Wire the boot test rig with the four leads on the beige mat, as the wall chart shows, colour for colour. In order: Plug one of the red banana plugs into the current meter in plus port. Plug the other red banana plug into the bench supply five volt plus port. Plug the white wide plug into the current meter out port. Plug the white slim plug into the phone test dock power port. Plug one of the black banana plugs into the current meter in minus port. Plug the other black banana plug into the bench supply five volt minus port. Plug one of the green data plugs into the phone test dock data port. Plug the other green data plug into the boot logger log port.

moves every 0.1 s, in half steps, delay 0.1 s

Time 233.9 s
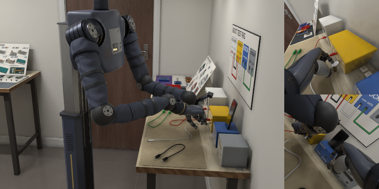C517 R568641583538591514585460533010t515529624i515565626m506543574r490540566l479539559e464605522 L587659631541591498485505401002t519465624i518439626m506455563r490457556l478458550e506614663

Lt502481493i502523490
hold
L506500495i500524489
L496500498t507481493i495523489
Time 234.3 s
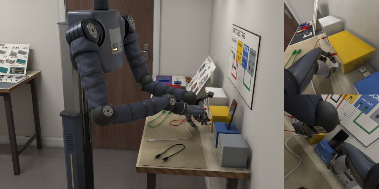C517 R568642583538591514585460533010t515529624i515565626m506543574r490540566l479539559e464605521 L588658631541591498485505401000t514464624i526442625m506455563r490457556l478458550e507613663

L492502501t510481492i497523489
R498498502 L493506507t509477491i504519492
L496504504t504477491
L500498498t500478492
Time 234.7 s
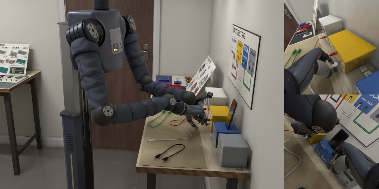C517 R569642583538591514586460533010t515529624i515565626m506543574r490540566l479539559e464605521 L587659631541591497484504401003t522467624i516441625m507455562r490457556l478458550e506614664

L499492494
L499490494
L500494498t499479492i503521491
R500500500 L500502502
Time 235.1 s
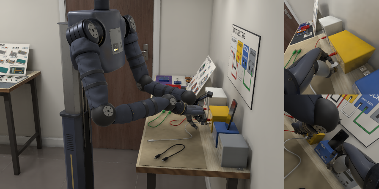C517 R569642583538591514586460533010t515529624i515565626m506543574r490540566l479539559e464605522 L587658630541591497484504401003t520466624i517440625m507455562r490457556l478458550e506614663

L502506504
L506504501
L508500499
R500500498 L508500497
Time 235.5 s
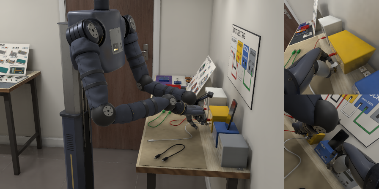C517 R569642583538592514586460533010t515529624i515565626m506543574r490540566l479539559e464605522 L587658631541591497484504401003t519466624i516440625m507455562r490457556l478458550e506614663

hold
hold
hold
L508500499t501475490i505525489
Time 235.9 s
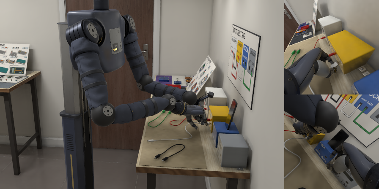C517 R569642583538591514585460533010t515529624i515565626m506543574r490540566l479539559e464605522 L588658630541591497484504401003t518466624i516440625m507455562r490457556l478458550e507613663

R500500500 L512498499t501472488i505528487
L516498500i506528486
L518500500t503472487i506529486
L522500498
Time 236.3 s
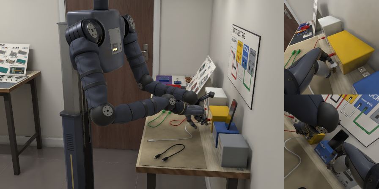C517 R568641583538591514585459533010t515529624i515565626m506543574r490540566l479539559e464605521 L588658631541591498484505401003t514466624i516440625m507455562r490457556l478458550e507613662

L524500496
Lt506471488
hold
hold
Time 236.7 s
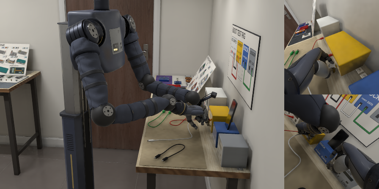C517 R569642583538592514586460532010t515529624i515565626m506543574r490540566l479539559e464605521 L591659630541591498484504401002t512465623i516440625m507455562r490457556l478458550e509613661

L504498502
L504500502
L504500502
hold
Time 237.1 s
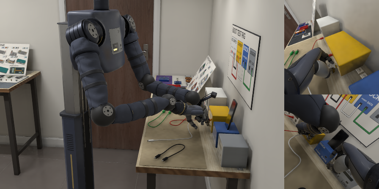C517 R568642583538591514585460533010t515529624i515565626m506543574r490540566l479539559e464605521 L591659630541591497484504401002t510465623i516440625m507455562r490457555l478458550e509612661

L502498502
L500500502
L498500502
hold
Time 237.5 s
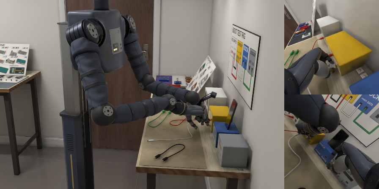C517 R569642583538591514586460533010t515529624i515565626m506543574r490540566l479539559e464605521 L591659630541591497484504401002t510465623i516440625m507455562r490457555l478458550e509613662

L500498500
hold
hold
hold
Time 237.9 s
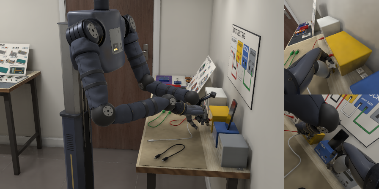C517 R569642583538591514586460533010t515529624i515565626m506543574r490540566l479539559e464605521 L591658630541591497484504401002t511465623i516440625m507455562r490457556l478458550e508613662

Lt507472488i505528487m500500501r500500501l500500501
Lt506483494i503517493m500500504r500500503l501502502
Lt505499499i500502499m500501509r500504505l501503505
Lt504507501i498494500m500501506r500503508l500501506
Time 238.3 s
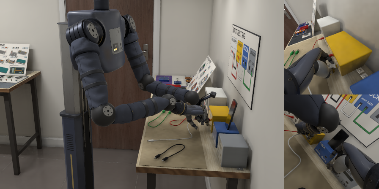C517 R569642583538591514585460533010t515529624i515565626m506543574r490540566l479539559e464605521 L590658631541591497484504401002t511466624i516440625m507456565r490457557l478459552e508613662

Lt504507501l500501504
Lt502506501i499494501m500500502r500500504
Lt501503500i500498500r500500502l501500502
Lt500501500m500500502r500500502
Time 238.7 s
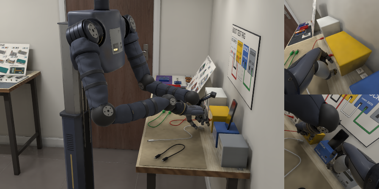C517 R569642583538592514586460533010t515529624i515565626m506543574r490540566l479539559e464605521 L591658630541591497484504401012t515473624i515434626m507457571r490460564l478461557e509613662

Lt499499500i500501500m500500502
Lt500499500m500500502l500500501
Lt500499500m499500502
L498500500
L498494500l500501501
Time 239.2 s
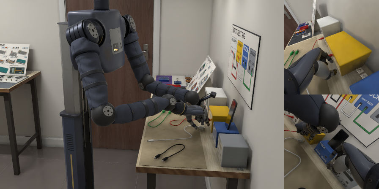C517 R569642583538591514586460533010t515529624i515565626m506543574r490540566l479539559e464605521 L591658630541591497484504401012t515472624i515434626m507457573r490460566l479460559e509613662

L498486500
L496476500
L486464501
L478454502e495502515
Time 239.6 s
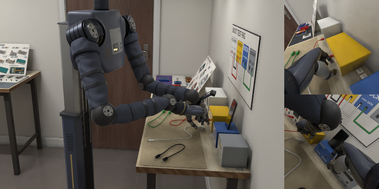C517 R569642583538591514586460533010t515529624i515565626m506543574r490540566l479539559e464605521 L590654630541591497484504401012t515472624i515434626m506457574r490460566l478461560e508613663

L470454503
L470460503
L478476502
L490488501
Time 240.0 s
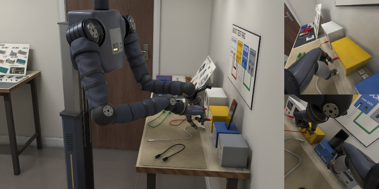C517 R569642583538591514586460533010t515529624i515565626m506543574r490540566l479539559e464605521 L585646631541591497484504401012t515472624i515434626m506457574r490460566l478461560e506614665

hold
hold
L485510508500506502500t500498500i500502500
L465520516498512504500t500496499i500505499r500499499l501500499
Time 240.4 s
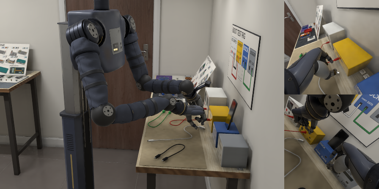C517 R569642583538592514586460533010t515529624i515565626m506543574r490540566l479539559e464605521 L583645631541591497484504401012t515472624i515434626m506457574r490460566l478461560e505614666

L446530526497518506500t500499500i500501500r500499500l501500500
L437536533497524508500e447510574
L445540528497522506500i500499500e455504567
L460538520498514504500
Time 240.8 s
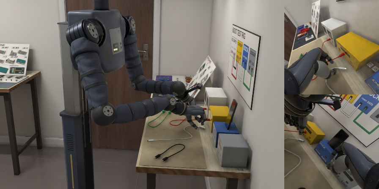C517 R569642583538591514585460533010t515529624i515565626m506543574r490540566l479539559e464605521 L573651636536593491471502404009t515470624i515436625m506457574r490459566l479461560e496616677

L479528508498508504500
L492516503
L498506500500500500500
hold
